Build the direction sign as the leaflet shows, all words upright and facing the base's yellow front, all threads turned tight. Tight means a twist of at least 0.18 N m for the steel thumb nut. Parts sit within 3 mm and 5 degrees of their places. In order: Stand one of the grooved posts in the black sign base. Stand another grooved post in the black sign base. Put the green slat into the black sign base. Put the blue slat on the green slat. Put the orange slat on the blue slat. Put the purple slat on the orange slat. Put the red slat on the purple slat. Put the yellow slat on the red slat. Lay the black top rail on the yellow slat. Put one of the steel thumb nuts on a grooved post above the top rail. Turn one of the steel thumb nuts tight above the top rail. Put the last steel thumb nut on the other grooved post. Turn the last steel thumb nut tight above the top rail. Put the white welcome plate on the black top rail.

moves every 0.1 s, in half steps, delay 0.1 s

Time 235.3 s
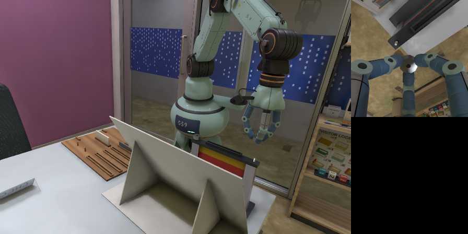C520 R569556389500600500522500598018t500481646i515508646m487506645e548460463

R510532491499480498500i485484488
R500520500
hold
R500500500
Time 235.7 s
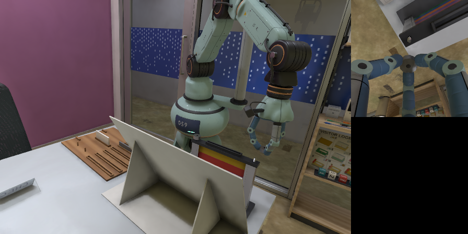C520 R571562387500600500510500599018t500481646i515507646m487506645e549462461

hold
R498500499
R481502493500498500500
R465506485501496502500
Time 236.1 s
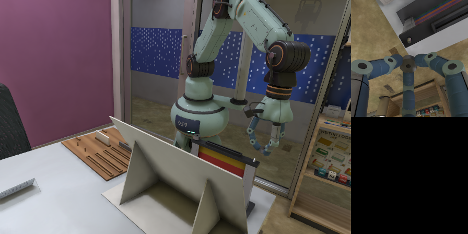C520 R570562386500600500510500600018t500481646i515507646m487506645e548462461

R469510486
R481514491i485484489m513485491
hold
hold
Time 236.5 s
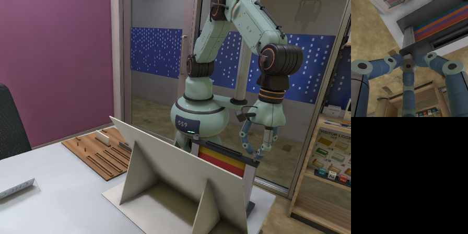C520 R565564384500600500509500600018t500481646i515507646m486506646e546464459

hold
R500502500
hold
R498504501499500498500
R499506502
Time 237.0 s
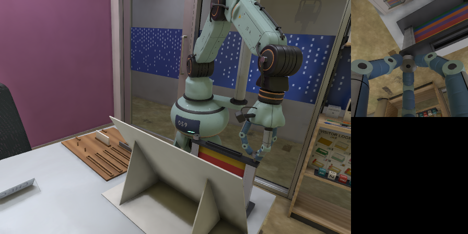C520 R565565384500600500509500600018t500481646i515507646m486506646e546464459

R501506502i486484490m513485490
R502506499
R500508500
R500508500
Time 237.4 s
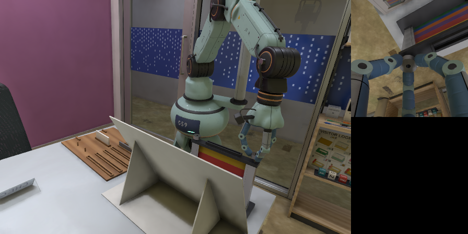C520 R565566384500600500509500600018t500481646i516507646m486506646e546464459

R500506500
R500506500
hold
hold
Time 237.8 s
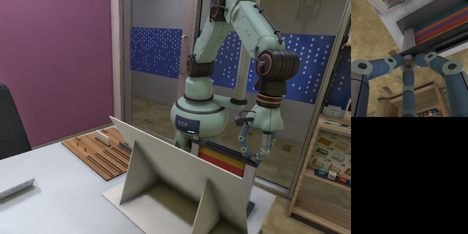C520 R565567384500600500509500600018t500481646i516508646m486506646e546465459

R500504500500544500500t500523487i484482488m515484488
R500504500500590500500t500524487
R500504500501608502500
R498504501501608502500
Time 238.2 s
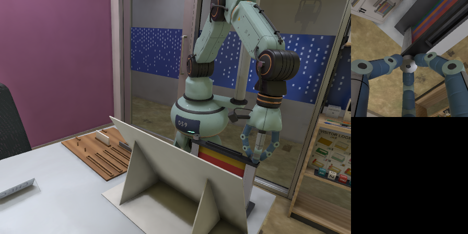C520 R565567384500600499557500582018t500481646i516507646m486506646e546465459

R498504501500610500500
R497502503502612499500
R497502503502610499500
R497504505500610500500
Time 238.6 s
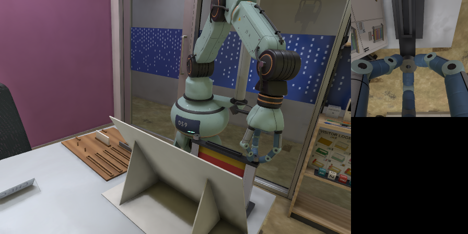C520 R565567383500600500599500515018t500481646i515507646m486506646e546465458

R497502505500610500500
R498502507502610499500
R500504506502610499500t500524486m517483487
R500502506502610499500
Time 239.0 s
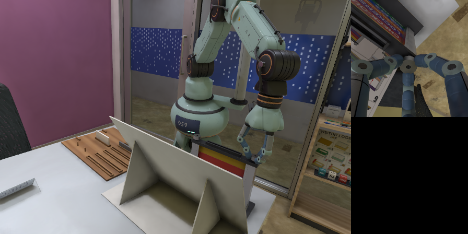C520 R565567383500600499579499439018t500481646i515508646m485506646e546465459

R500502506500610500500
R500504506501610502500
R502502506502610499500
R502502506502610499500
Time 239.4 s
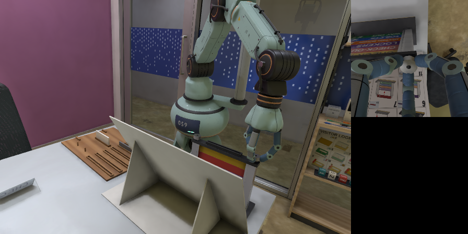C520 R565567383500600499509499400018t500482645i515508646m486506646e546465459

R502504506500608500500
R504504505500610500500
R504502505500610500500
R505502503502610499500
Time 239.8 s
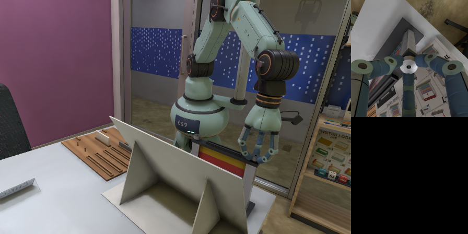C520 R564567384500600499434499425018t500482645i515508646m486506646e546465459

R505502503502610499500
R505502503500610500500
R507502502500610500500
R507502502500610500500
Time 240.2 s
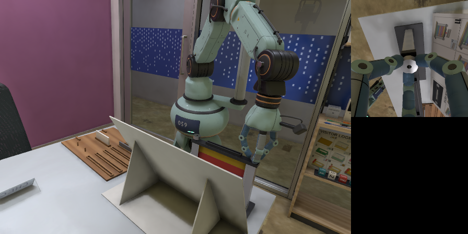C520 R564567384500600500400500496018t500482645i516508646m486506646e546465459

R506502500500610500500
R504502501500610500500
R504502501500608500500
R504502499500602500500
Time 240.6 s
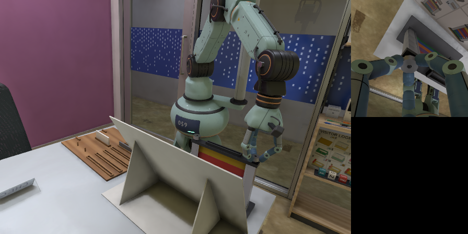C520 R565567384500600500428500569018t500482645i516508646m486506646e546465459

R504502499500566500500
hold
hold
R502502499500502500500t499522487
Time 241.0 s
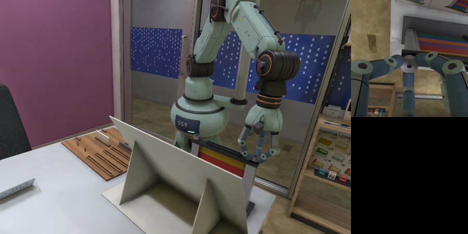C520 R565567384500600500451500587018t500482645i517508646m486506646e546465458

hold
Rt499522487i482481486m517488488
Rt500517491i485485490m513495493
Rt500506497i495495497m504499498
Rt500499500i501500500m499501500
Rt500497500i502501500m497502500
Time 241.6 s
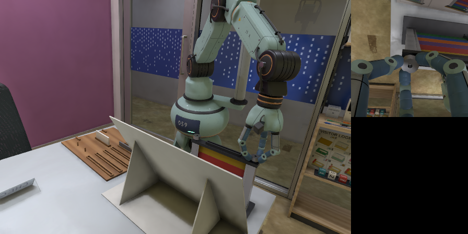C520 R565567384500600500452500587020t500481645i519508647m485500645e546465458

Rt500495500i504502500m496502500
Rt500493501i504504500m492509501
Rm494510501
Rt500498501m496508501
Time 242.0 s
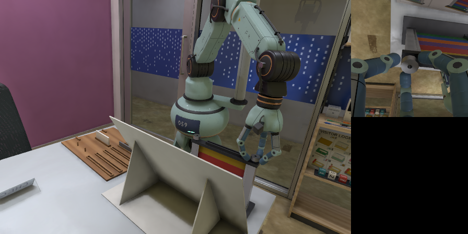C520 R565568384500600500452500587033t500474646i523512647m479508646e546465458

R500500500500492500500i500501500m499505501
R500500500500454500500
R500500500500412500500
R500500500500394500500
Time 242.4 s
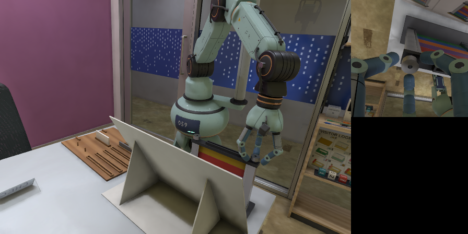C520 R565568384500600500425500566036t500474646i523513647m478512646e546465458

R500500500499390498500
R500500500499390498500
R498500501500390500500
R500500500500390500500
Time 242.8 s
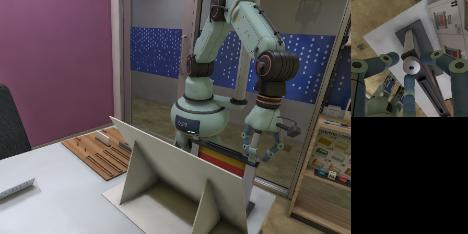C520 R565568384500600500401500490036t500474646i523513647m478513646e546465459

R500500500502390499500
R499500498502388499500
R499500498500390500500
R500500500500390500500
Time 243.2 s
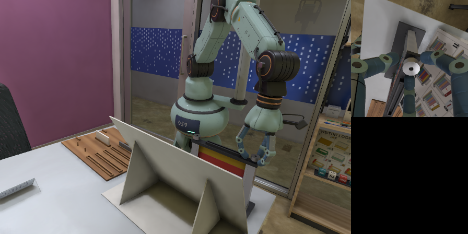C520 R565568384500600500440500420036t500474646i523513647m478513646e546465458

R501500502500390500500
R500500500500390500500
R500500500500390500500
R500500500502390499500
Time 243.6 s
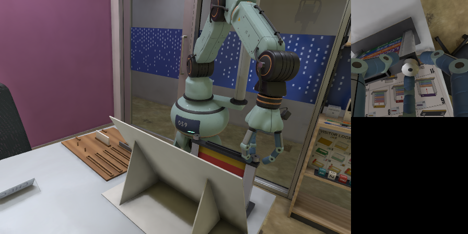C520 R565568384500600500518500402036t500474646i523513647m478513646e546465459

R500500500502388499500
R500500500500388500500
R500500500500390500500
R500500500500390500500
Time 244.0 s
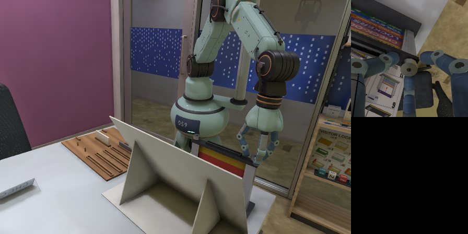C520 R565568384500600500585500447036t500474646i523513647m478513646e546465459

R500500500500390500500
R500500500500390500500
R500500500500390500500
R500500500500390500500
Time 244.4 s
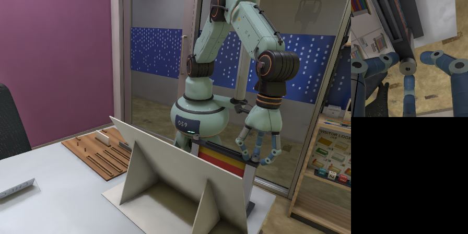C520 R565568384500600500596500527036t500474646i523513647m478513646e546465459

R500500500500390500500
R500500500500390500500
R500500500500388500500
R500500500500390500500
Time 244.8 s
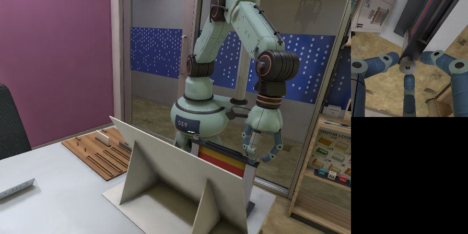C520 R565568384500600500545500589036t500474646i523513647m478513646e546465459

R500500500500398500500
R500498500500436500500
R500496500500476500500
hold
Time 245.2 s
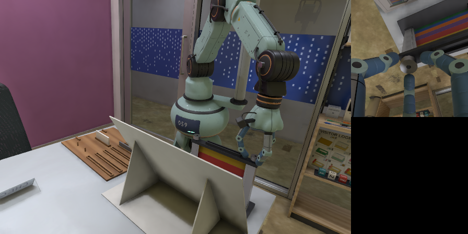C520 R565567384500600500497500600036t500474646i523513647m478513646e546465459

hold
hold
Rt500504500i495498500m504498500
hold
Rt500504500i495497500m504498500
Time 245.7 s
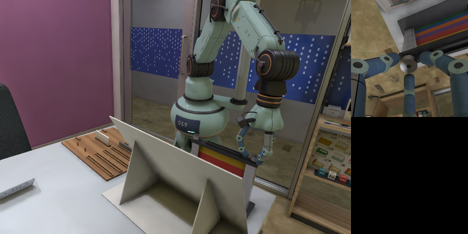C520 R565567384500600500497500600030t500477646i520512647m480511647e546464459

Rt500504500i495497500m504498500
Rt500504500i495497500m504498500
Rt500499500i499499500m504498500
Rm504498500
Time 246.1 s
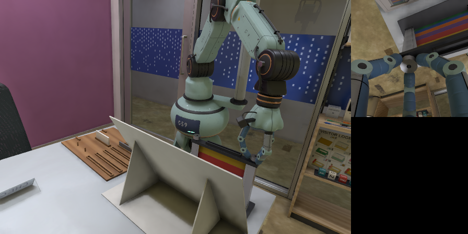C520 R565567384500600500497500600023t500479647i517510648m484509647e546464459

Rm504498500
Rt500501500i498499499m501500500
Rt500509497i488493494m510494494
Rt500517492i478488487m519489487
Rt500518491i476486485m522487485
R500498500500524500500t500514494i481488489m517490489
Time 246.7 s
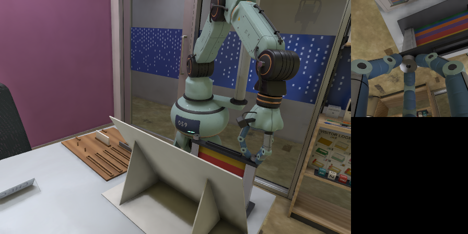C520 R565567384500600500497500600019t500480646i514509646m487508646e546465459

R500498500500568500500i482488489
R500498500500600500500
R500498500500608500500t500515493i480489488m518488489
R500498500500610500500t500517491i478488486m520487486
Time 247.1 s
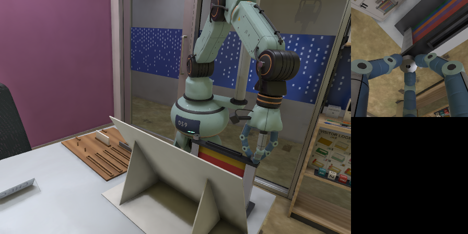C520 R565567384500600500549500587018t500480646i515508646m488508646e546465459

R498498501500612500500t500519490i476486484m522486484
R499498502500612500500t500520489i475486483m523485483
R499498502500610500500
R499498502500612500500t500520490m524485483
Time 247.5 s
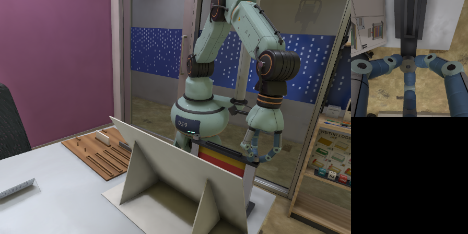C520 R565567384500600499597500523018t500480646i514508646m487508646e546465459

R499498504502610499500
R499498504502610499500
R499498504501612502500
R500498506501612502500
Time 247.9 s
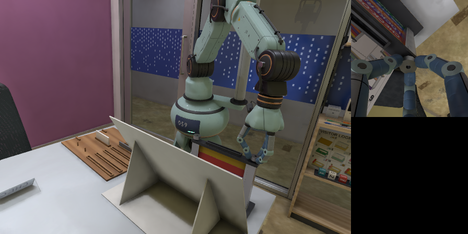C520 R565567383500600500582500443018t500481646i513509646m487508646e546465458

R500498506500610500500
R500498506500612500500
R499498504500612500500i477484483m524484482
R501498504500612500500
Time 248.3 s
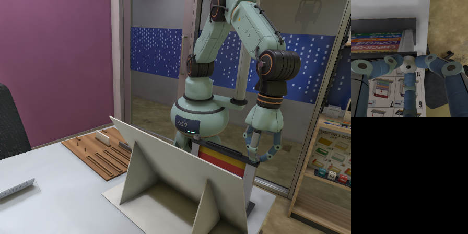C520 R565567383499600500514500401017t500481646i513509646m488509646e546465459

R501498504499610498500
R504498505499610498500
R503498503500610500500
R503498503500610500500
